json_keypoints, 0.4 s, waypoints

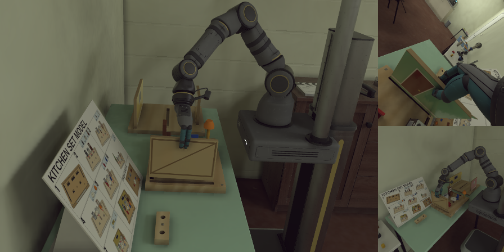R 404 297 142, 4 0 -100, -1 100 0, 8, tips 13 28 104, 18 48 105, 4 48 105. Base. Camera 445 1235 621, -5 -91 -41, -100 3 6
{"arm": {"points": [399.2, 297.6, 261.9, 404.2, 283.3, 142.0, 403.9, 311.2, 141.9], "thumb": [12.8, 27.6, 103.7], "index": [17.8, 48.1, 104.8], "middle": [4.1, 48.0, 104.8]}, "base": [0.0, 0.0, 0.000]}

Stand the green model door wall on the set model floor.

{"arm": {"points": [394.9, 294.7, 253.4, 402.0, 286.5, 133.4, 401.6, 306.5, 133.7], "thumb": [13.5, 36.1, 101.5], "index": [17.0, 44.1, 103.6], "middle": [4.1, 44.3, 103.1]}, "base": [0.0, 0.1, 0.000]}
